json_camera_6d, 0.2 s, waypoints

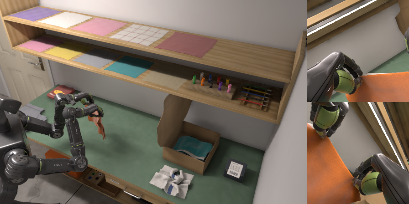R -354 89 1698, 46 56 69, 52 -80 30, 0, tips 17 44 122, 21 58 126, 4 54 123, -12 52 122, -28 54 109. L -428 10 1800, 47 55 69, -53 80 -28, 1, tips 14 -43 122, 21 -59 125, 4 -59 125, -13 -54 122, -28 -55 109. Base. Camera 1384, 0 -82 -58
{"right": {"position": [-0.354, 0.089, 1.698], "rotation": [-0.718, -0.218, 0.662, 0.520, -0.799, 0.301], "gripper": 0.000, "thumb": [0.017, 0.044, 0.122], "index": [0.021, 0.058, 0.126], "middle": [0.004, 0.054, 0.123], "ring": [-0.012, 0.052, 0.122], "little": [-0.028, 0.054, 0.109]}, "left": {"position": [-0.428, 0.010, 1.800], "rotation": [0.706, 0.229, -0.670, -0.526, 0.803, -0.280], "gripper": 0.001, "thumb": [0.014, -0.043, 0.122], "index": [0.021, -0.059, 0.125], "middle": [0.004, -0.059, 0.125], "ring": [-0.013, -0.054, 0.122], "little": [-0.028, -0.055, 0.109]}, "base": [0.000, 0.000, 0.000]}

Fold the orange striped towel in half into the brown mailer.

{"right": {"position": [-0.353, 0.089, 1.698], "rotation": [-0.718, -0.218, 0.661, 0.520, -0.799, 0.301], "gripper": 0.000, "thumb": [0.017, 0.056, 0.117], "index": [0.020, 0.046, 0.121], "middle": [0.005, 0.053, 0.123], "ring": [-0.012, 0.053, 0.122], "little": [-0.028, 0.054, 0.109]}, "left": {"position": [-0.427, 0.010, 1.801], "rotation": [0.707, 0.229, -0.669, -0.526, 0.803, -0.281], "gripper": 0.000, "thumb": [0.018, -0.054, 0.117], "index": [0.020, -0.049, 0.121], "middle": [0.004, -0.054, 0.123], "ring": [-0.013, -0.054, 0.122], "little": [-0.028, -0.055, 0.109]}, "base": [0.005, -0.052, 0.072]}
